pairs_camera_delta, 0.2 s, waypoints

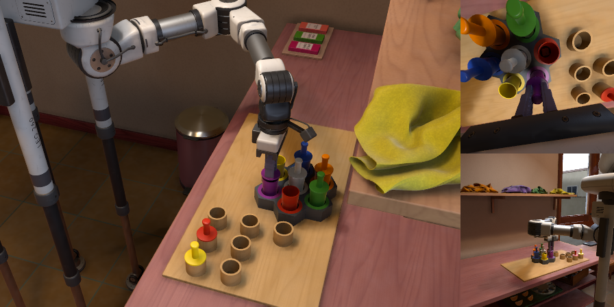R 96 36 1200, 0 78 62, -31 59 -74, 17. Base. Camera 888, 0 -78 -62

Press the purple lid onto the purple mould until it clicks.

position x=+0 y=+6 z=+5 grip=-3 | base forward=+0 left=+0 turn_left=+0.0
